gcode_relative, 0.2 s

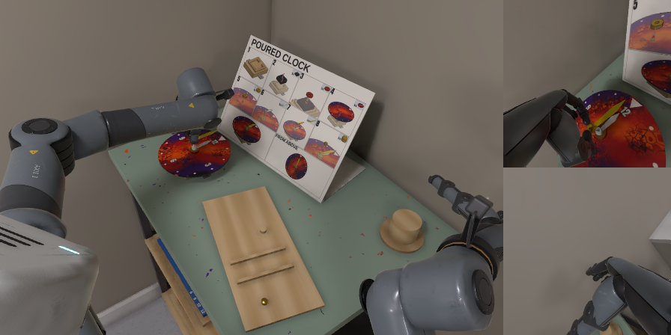R 636 -27 353, 67 73 -16, 70 -68 -21, 96, tips 17 -13 122, 29 106 123, 6 107 125, -18 107 121. L 540 636 86, -9 -12 -99, -8 -99 12, 1, tips 17 -32 108, 25 -55 109, 6 -44 65, -13 -42 58. Camera 129 -144 783, 46 57 -68, 77 -63 -1

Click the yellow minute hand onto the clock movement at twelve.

T2 G91 G1 X1.8 Y-0.9 Z-4.2 A1.3 B0.1 C0.0 S0.5
